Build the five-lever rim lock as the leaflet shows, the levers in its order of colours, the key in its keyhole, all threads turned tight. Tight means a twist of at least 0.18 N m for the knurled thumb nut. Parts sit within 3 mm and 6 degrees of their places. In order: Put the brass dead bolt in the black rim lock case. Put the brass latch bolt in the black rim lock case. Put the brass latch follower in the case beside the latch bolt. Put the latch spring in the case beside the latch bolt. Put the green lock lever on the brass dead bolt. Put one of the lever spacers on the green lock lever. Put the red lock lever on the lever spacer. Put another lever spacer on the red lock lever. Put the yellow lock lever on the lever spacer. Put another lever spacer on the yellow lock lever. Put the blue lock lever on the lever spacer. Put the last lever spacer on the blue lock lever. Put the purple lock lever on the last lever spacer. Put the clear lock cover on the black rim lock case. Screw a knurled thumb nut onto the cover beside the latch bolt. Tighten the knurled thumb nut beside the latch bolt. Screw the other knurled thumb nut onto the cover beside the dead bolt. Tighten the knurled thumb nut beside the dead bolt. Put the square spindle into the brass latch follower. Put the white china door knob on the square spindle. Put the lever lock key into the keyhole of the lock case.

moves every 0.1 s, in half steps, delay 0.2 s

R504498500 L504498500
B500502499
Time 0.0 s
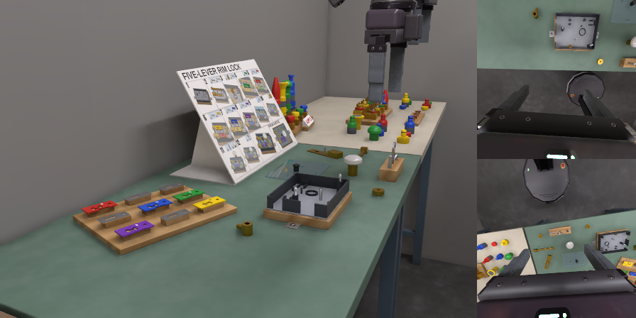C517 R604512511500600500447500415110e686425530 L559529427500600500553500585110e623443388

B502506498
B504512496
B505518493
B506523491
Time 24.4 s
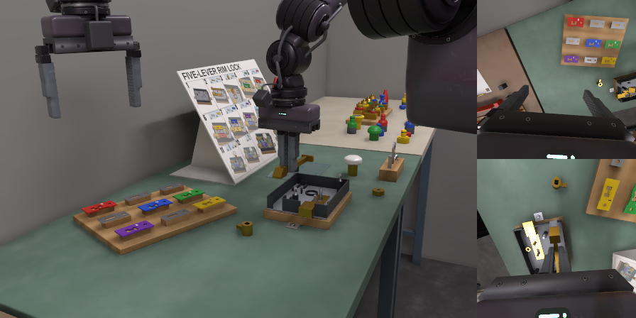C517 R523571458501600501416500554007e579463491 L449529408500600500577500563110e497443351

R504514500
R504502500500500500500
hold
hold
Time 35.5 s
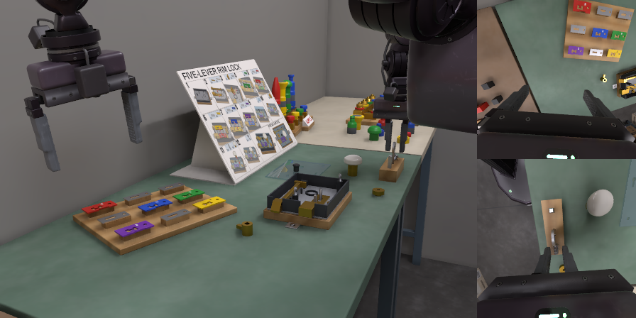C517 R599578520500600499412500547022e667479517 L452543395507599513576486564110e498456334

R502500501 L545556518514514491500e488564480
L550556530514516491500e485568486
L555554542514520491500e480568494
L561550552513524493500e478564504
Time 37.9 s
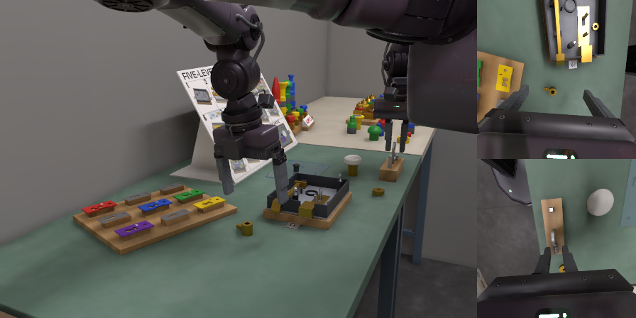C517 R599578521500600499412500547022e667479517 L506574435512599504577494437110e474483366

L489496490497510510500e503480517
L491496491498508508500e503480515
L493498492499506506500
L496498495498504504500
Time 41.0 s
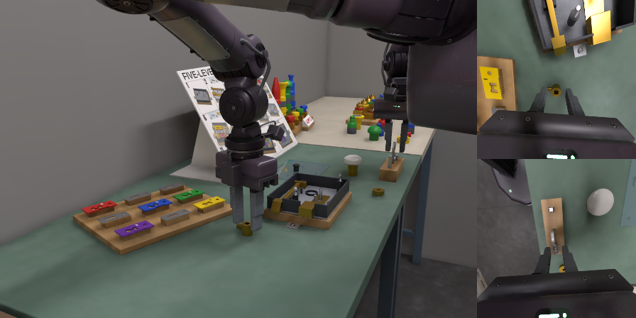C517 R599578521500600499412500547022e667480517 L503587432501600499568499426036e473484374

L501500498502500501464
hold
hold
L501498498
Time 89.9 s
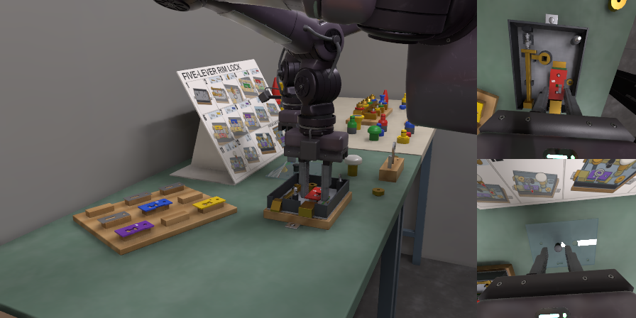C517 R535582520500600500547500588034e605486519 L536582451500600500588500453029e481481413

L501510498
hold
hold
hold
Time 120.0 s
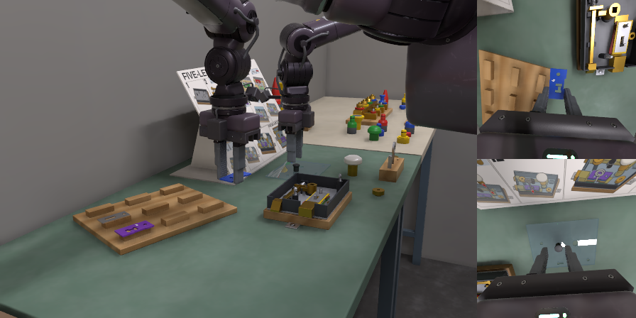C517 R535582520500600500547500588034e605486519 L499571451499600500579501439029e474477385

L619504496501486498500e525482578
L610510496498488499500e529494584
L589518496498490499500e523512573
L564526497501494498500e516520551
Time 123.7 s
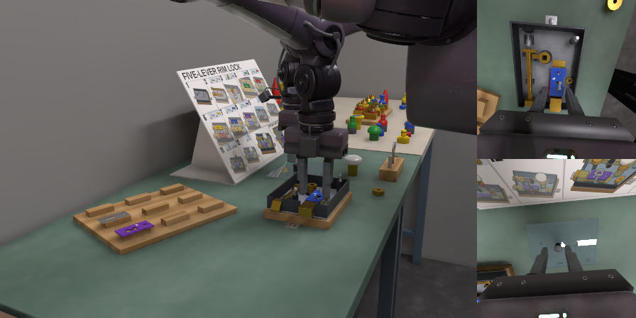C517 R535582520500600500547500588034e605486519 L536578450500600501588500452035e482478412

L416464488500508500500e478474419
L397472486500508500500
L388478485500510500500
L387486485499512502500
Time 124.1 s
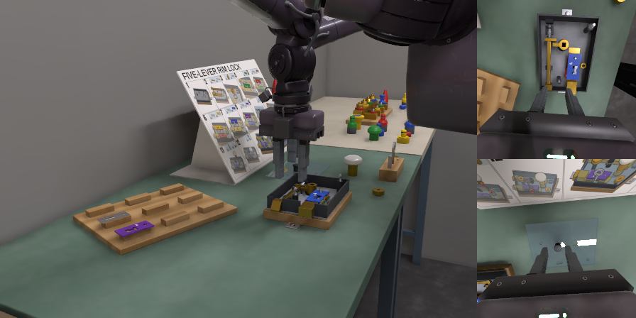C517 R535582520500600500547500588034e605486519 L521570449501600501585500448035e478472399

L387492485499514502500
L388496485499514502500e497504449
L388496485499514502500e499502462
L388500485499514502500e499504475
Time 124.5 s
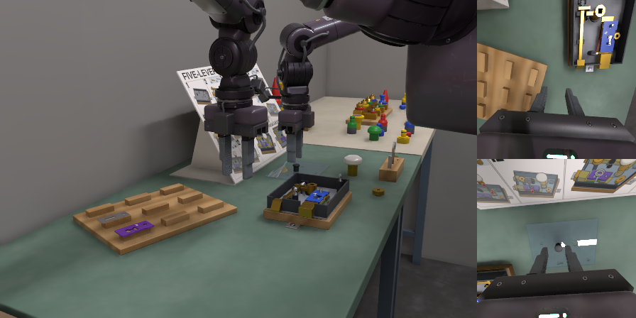C517 R535582520500600500547500588034e605486519 L495567445501600501580500440035e475473380

L388504485500514500500e500504487
L387508487502514501500e499504497
L389510488501512503500
L391516485499510502500
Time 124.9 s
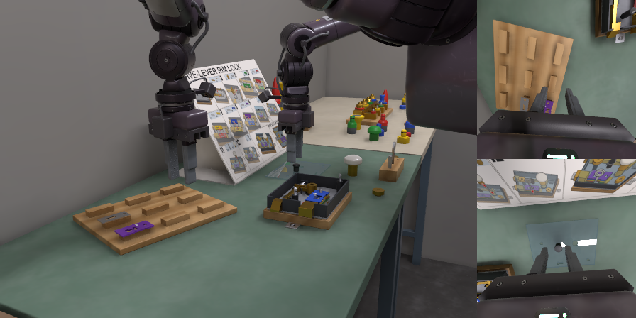C517 R535582520500600500547500588034e605486519 L470568442501600500574499432035e475474372

L395522486499510502500
L409528489501510503500e493526530
L432536492501508503500e493532530
L458538494e494532529
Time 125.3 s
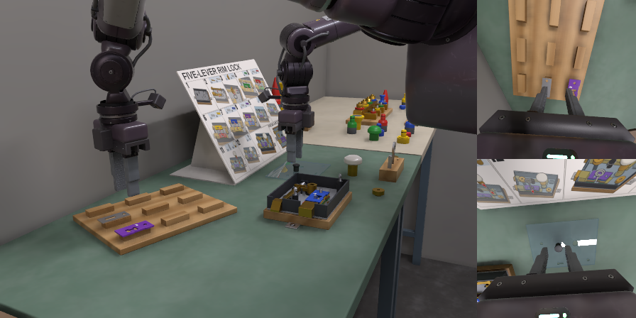C517 R535582520500600500547500588034e605486519 L445572439501600500568499427035e474476375

L485530499e495530522
L500520500
hold
hold
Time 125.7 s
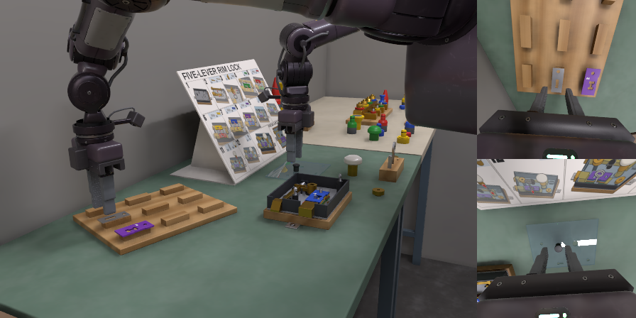C517 R535582520500600500547500588034e605486519 L437580438501600500566500425035e473482379

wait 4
L504496500
hold
hold
hold
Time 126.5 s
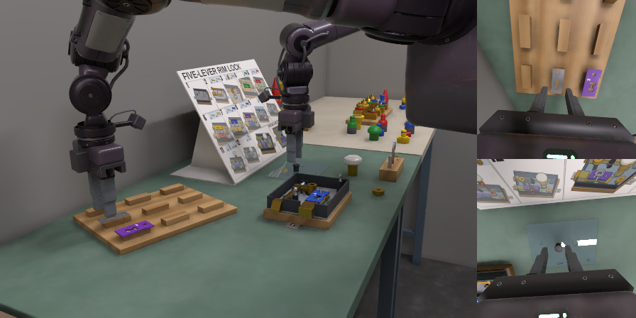C517 R535582520500600500547500588034e605486519 L437581439500600500566500425035e473483379

L503508499
L504518497500502500500
L504520497
L503514499
L503506499
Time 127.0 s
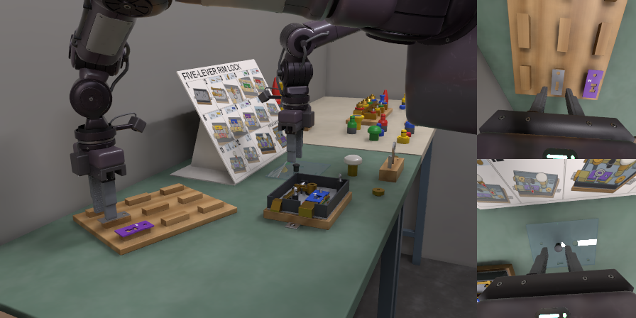C517 R535582520500600500547500588034e605486519 L437583439500600501566500425035e473484379

hold
hold
L503498499500500500465
hold
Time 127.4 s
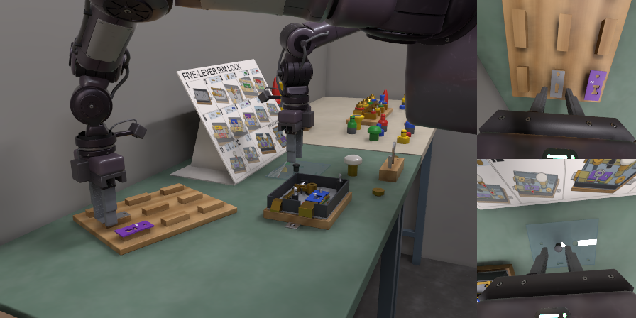C517 R535582520500600500547500588034e605486519 L437585438500600500565500424035e473485379

hold
hold
hold
hold
hold
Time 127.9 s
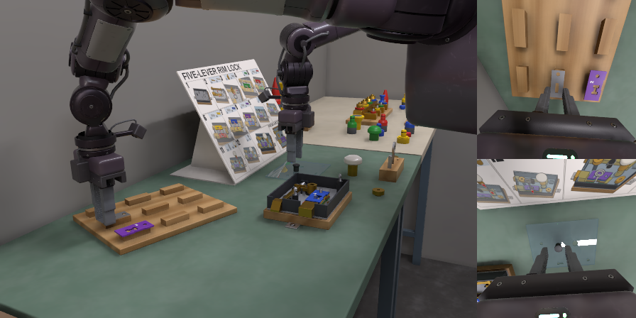C517 R535582520500600500547500588034e605486519 L437585438501600500565500424023e473485380

hold
L506478501
L515460501499498502500
L545450505499496502500
L578450506500494500500
L603454510500490500500e504482479
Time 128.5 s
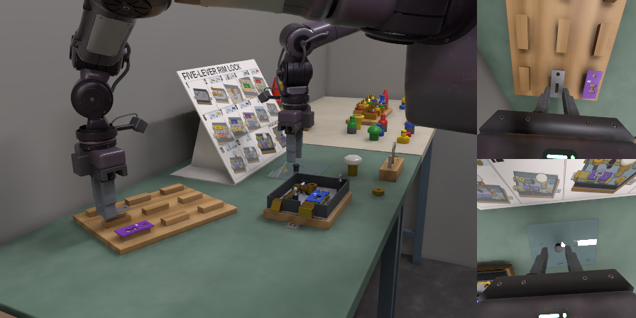C517 R535582520500600500547500588034e605486519 L438581439500600500566500425023e473483378

L619464514498488499500e503484490
L625474515499488497500e502490501
L627478516501486498500
L628484514499486497500e500490522
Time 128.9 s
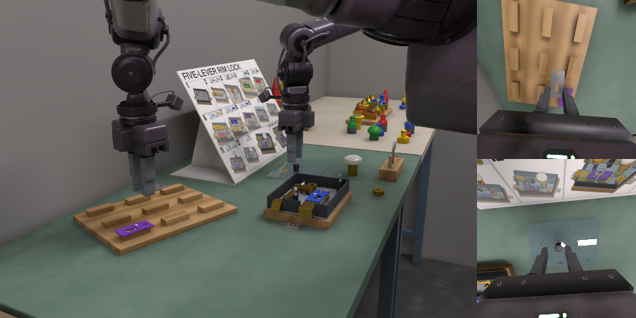C517 R535582520500600500547500588034e605486519 L459572441499600500571501429023e474479372

L628488514499486497500e502476539
L627492516500484500500e503478551
L627496516500484500500e503488560
L629500516501486498500e506492573
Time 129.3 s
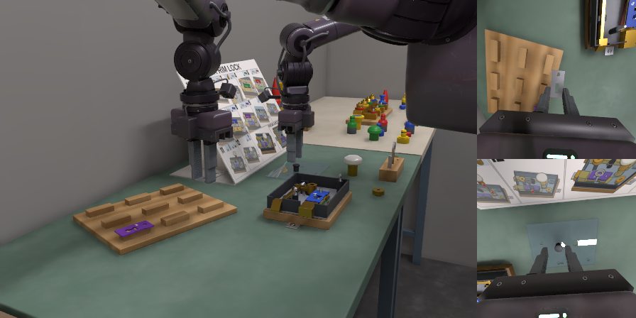C517 R535582520500600500547500588034e605486519 L486568444500600500578500437023e474476375

R503498499 L629504516501486498500e515478589
L626510513499486497500e525482600
L617518513498488499500e527498601
L596530511500492500500e526516590
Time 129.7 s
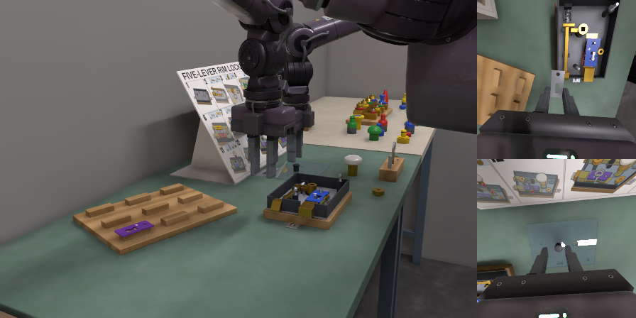C517 R535582520500600500547500588034e605486519 L514568448500600501584501447023e476472391

L568538508501494498500e522524567
L537538503
L512530499
L499516497
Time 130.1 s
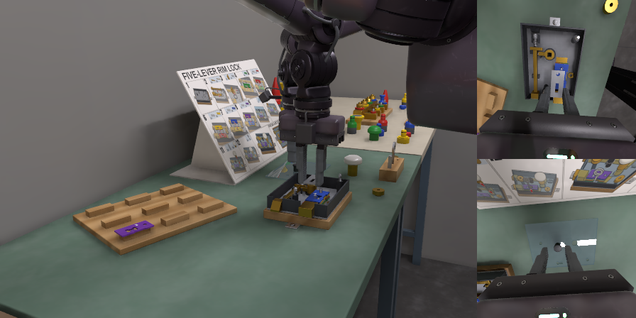C517 R536582520500600500547500588034e605486519 L535575450500600500588500452023e482474410

L499506497
L501500498
hold
hold
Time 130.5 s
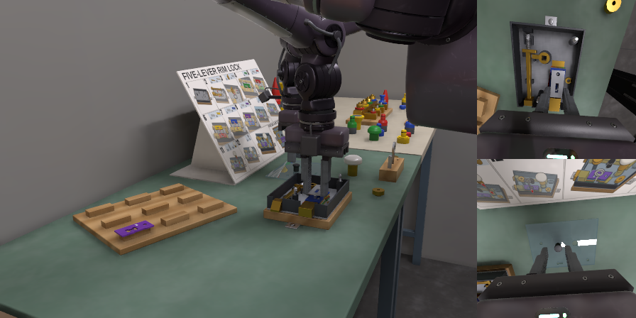C517 R535582520500600500547500588034e605486519 L536579450501600500588499453023e482477413

L501502498502502501500
L500504500
L501506498
L501508498
hold
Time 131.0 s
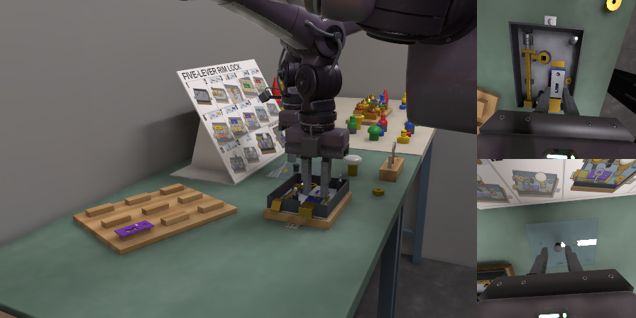C517 R535582520500600500547500588034e605486519 L536580450500600501588500452023e482477413

hold
L503500499
hold
hold
hold
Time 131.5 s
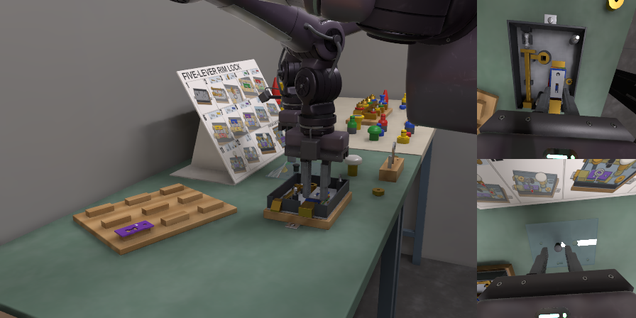C517 R535582520500600500547500588034e605486519 L536581450500600501588500452023e482478413

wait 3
L501500498500500500510
L501500498500500500504
hold
hold
L501490498
L501474498
L487460495502502501500
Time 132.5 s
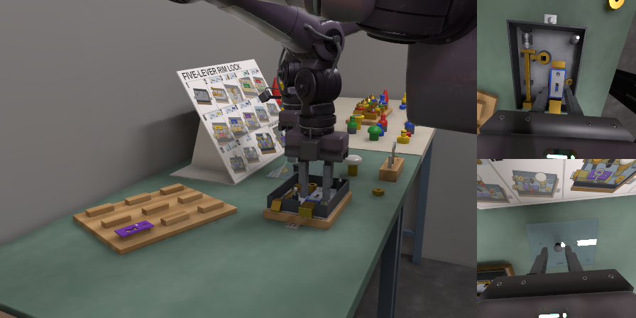C517 R535582520500600500547500588034e605486519 L536581450500600501588500452033e482478413

L463452488502504501500
L435456478500508500515
L410466470498510499500e473480399
L394476466500510500500e480488391
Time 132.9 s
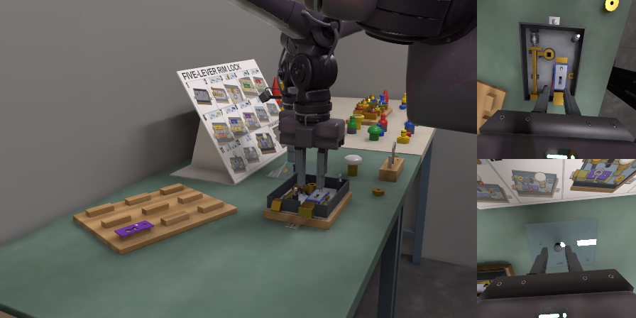C517 R536582520500600500547500588034e605486519 L532573449500600502587501451027e480474406

L391482467500512500500
L391488467499514502500
L391494467499516502500
L391498467499516502500
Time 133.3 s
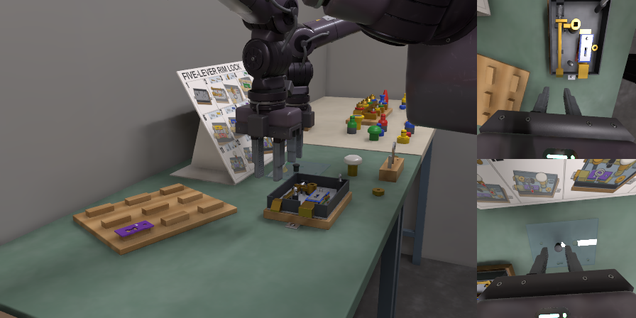C517 R535582520500600500547500588034e605486519 L510568443501600501583500444035e475472382

L389502468499516502500e504510444
L390506468499514502500
L390508468499514502500
L393514468499514502500
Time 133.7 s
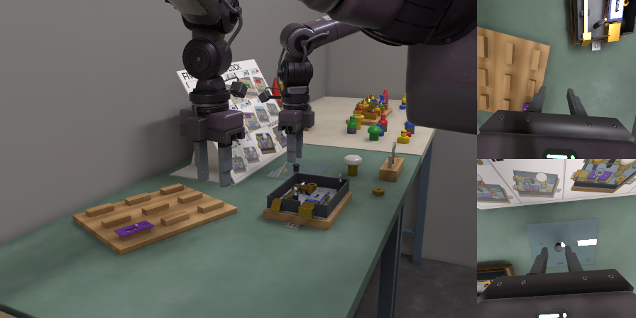C517 R535582520500600500547500588034e605486519 L485567435501600501575500434042e475475365

L397522468499512502500
L411530472499510502500
L431538481501508503500
L456538489501506503500
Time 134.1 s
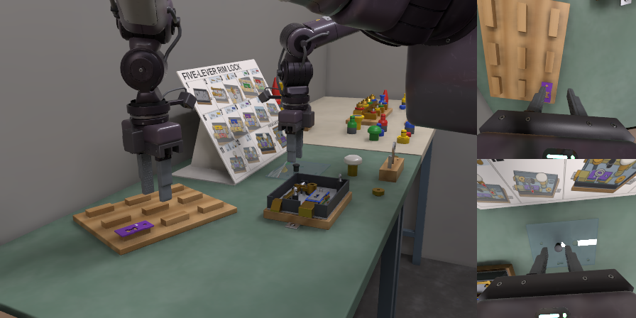C517 R535582520500600500547500588034e605486519 L461571428501600501569500427042e476479359

L482532495e494516517
L500520500e495516509
L504508500
hold
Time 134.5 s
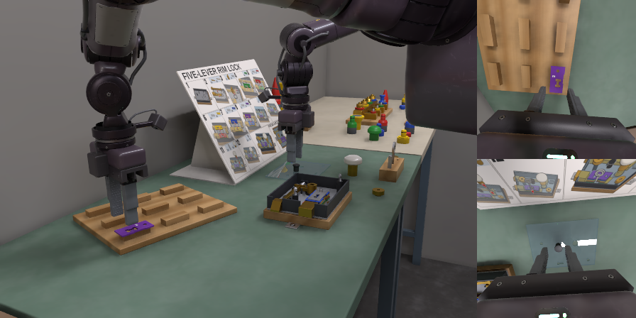C517 R535582520500600500547500588034e605486519 L450579425501600500565500424042e475482361

hold
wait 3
L504496500
hold
hold
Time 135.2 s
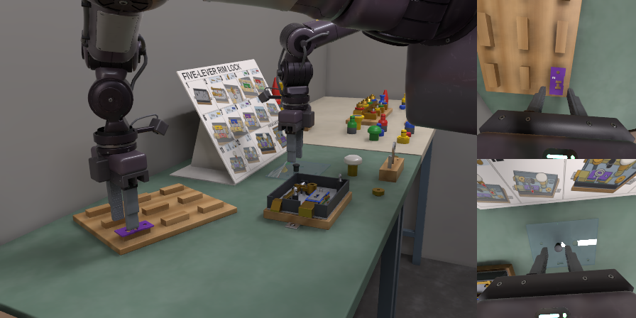C517 R535582520500600500547500588034e605486519 L450581425500600501566500425042e475483361

hold
L501508498499500502500
L501518498
L503520499
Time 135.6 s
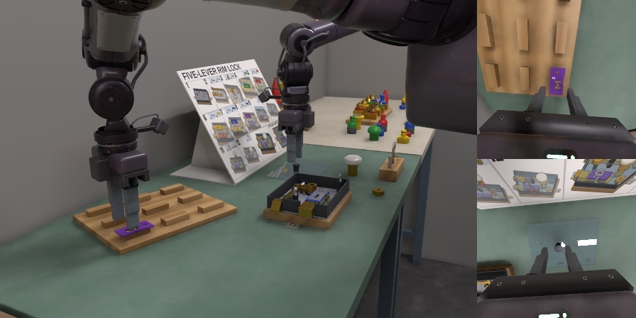C517 R535582520500600500547500588034e605486519 L450581425500600501566500425042e475483361

L503516499
L503508499
hold
hold
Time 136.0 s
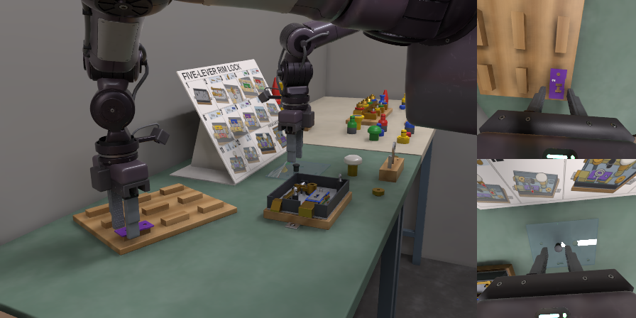C517 R535582520500600500547500588034e605486519 L450585425500600500566500425042e475484362

L504498500500500500460
L503498499500500500460
L503498499500500500460
hold
L503498499500500500469
hold
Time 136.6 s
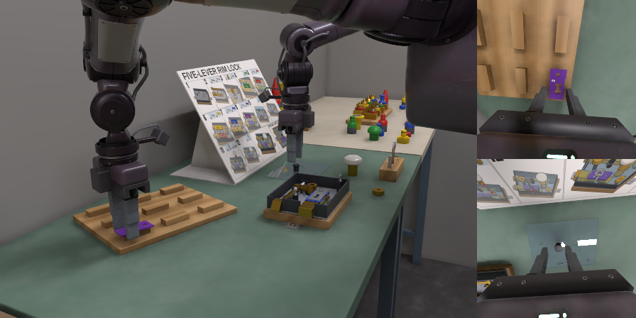C517 R535582520500600500547500588034e605486519 L450585425500600500566500424031e474484362

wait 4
L504482500
L513466502499498502500
L536458509499496502500
L563460517500494500500
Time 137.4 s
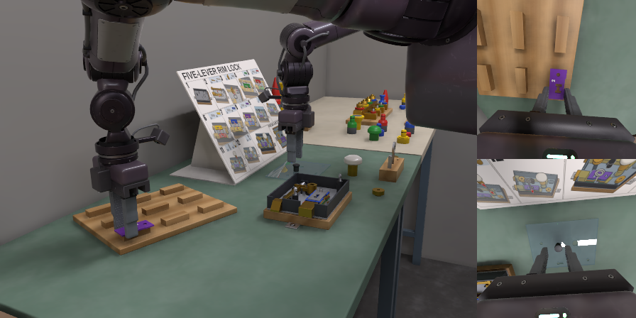C517 R535582520500600500547500588034e605486519 L450584425500600500566500424029e475484362

L588464525500492500500
L606470530500490500500
L614476532498486499500
L614482532499486497500
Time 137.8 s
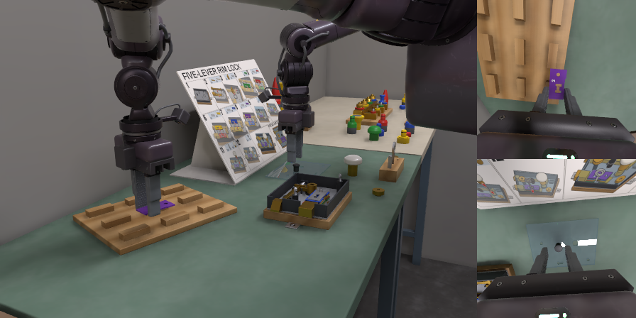C517 R535582520500600500547500588034e605486519 L462576429499600500569501428029e475482360

L613486533501484498500
L614490532500484500500e494482564
L614492532500484500500e497476577
L616492532501484498500e505466590
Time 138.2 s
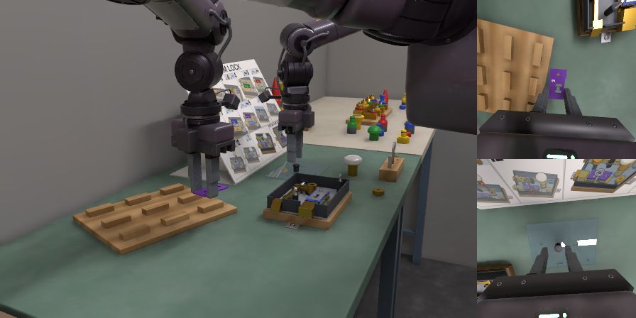C517 R535582520500600500547500588034e605486519 L487572436499600500576500436029e474481367

L616498532501484498500e510474599
L611502532500486500500e514490604
L608506531501488498500e521502603
L600510529501488498500e528510600
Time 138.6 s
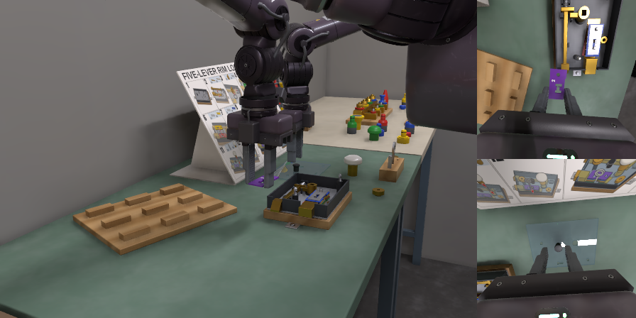C517 R535582520500600500547500588034e605486519 L512571443499600500584501445029e475475387

L579518520e526514581
L554526512500496500500
L528528507500496500500
L508524502
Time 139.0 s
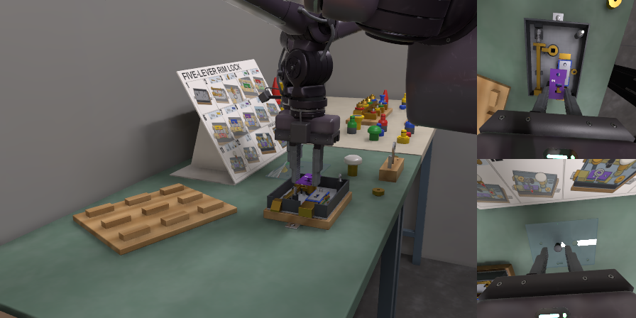C517 R535582520500600500547500588034e605486519 L533574449499600500587500451029e480476408

L499514497
L499504497
hold
hold
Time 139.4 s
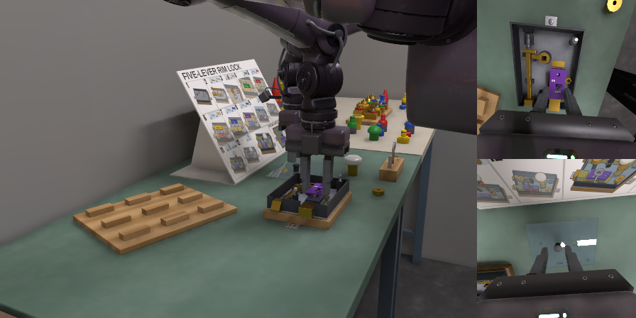C517 R535582520500600500547500588034e605486519 L536579450499600499588500453029e482479413

hold
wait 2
L499500497
hold
hold
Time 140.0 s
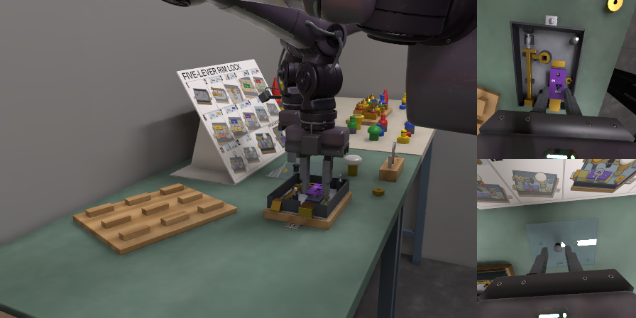C517 R535582520500600500547500588034e605486519 L536579450499600499588500453029e482479413

hold
L501500498
L500504500503502499500
L502508501
L501508498501502498500
L501506498
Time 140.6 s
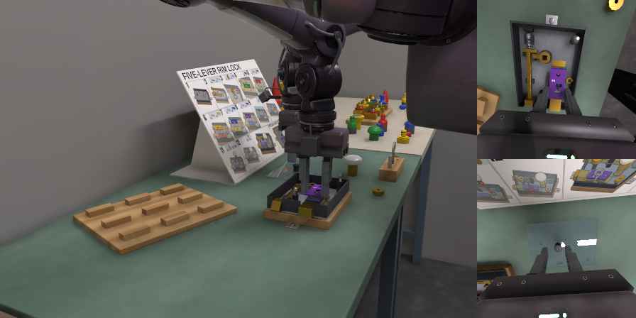C517 R535582520500600500547500588034e605486519 L536580450500600500588500452029e481480412

hold
L503500499
hold
hold
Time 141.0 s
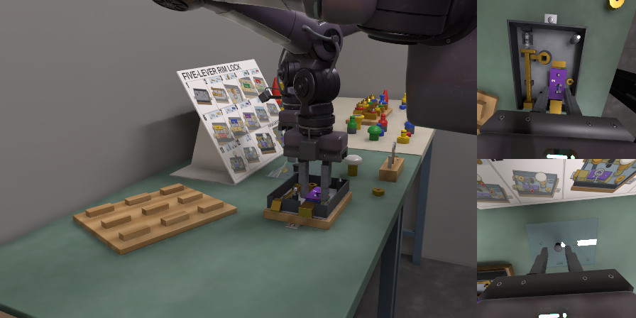C517 R535582520500600500547500588034e605486519 L536581450501600500587500451029e481481412

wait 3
L504498497
hold
hold
L501500498500500500515
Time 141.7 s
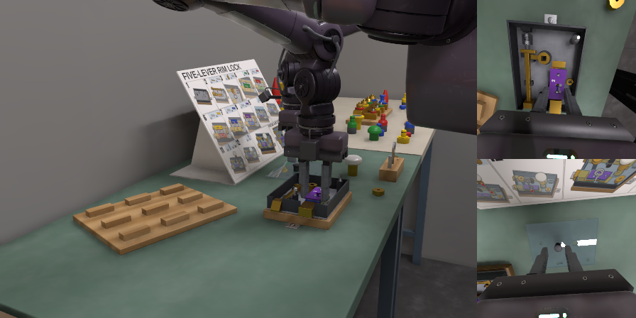C517 R535582520500600500547500588034e605486519 L536581450501600500588500452029e481481412

hold
hold
hold
hold
hold
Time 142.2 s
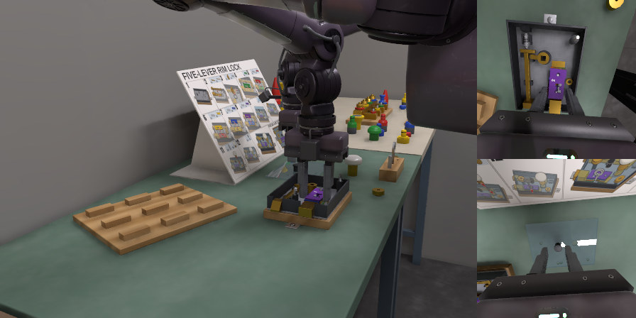C517 R535582520500600500547500588034e605486519 L536581450501600500588500452043e481481412

L503498499
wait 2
L502502501
L502506501
L503508499
L501508498
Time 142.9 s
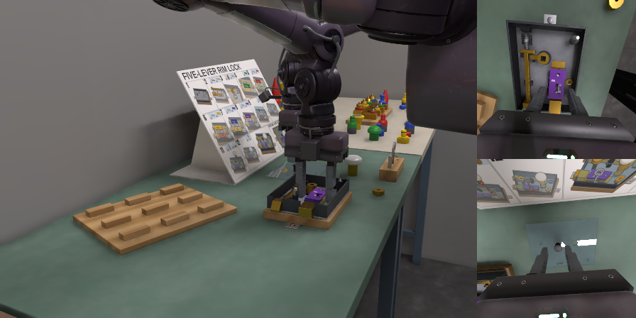C517 R535582520500600500547500588034e605486519 L536582451501600500588500452044e481481412

L501508498
L501506498
hold
hold
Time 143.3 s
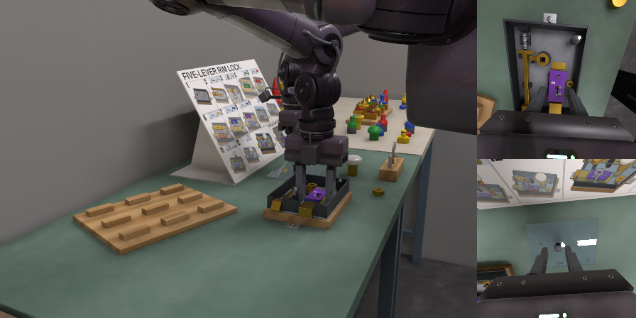C517 R535582520500600500547500588034e605486519 L536584451501600500588500452044e481482413

L502500496
hold
hold
hold
L501498498500500500483
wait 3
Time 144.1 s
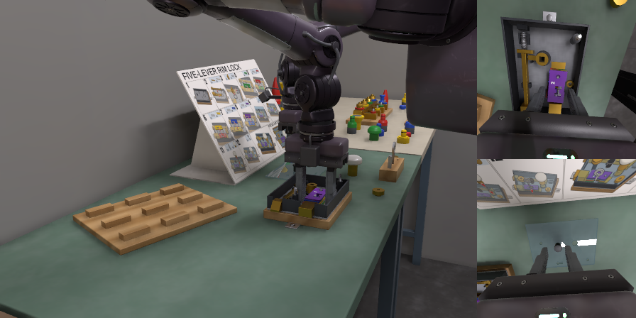C517 R535582520500600500547500588034e605486519 L536584450501600500588500452044e481483413

hold
L503500499
hold
hold
L503500499500500500509
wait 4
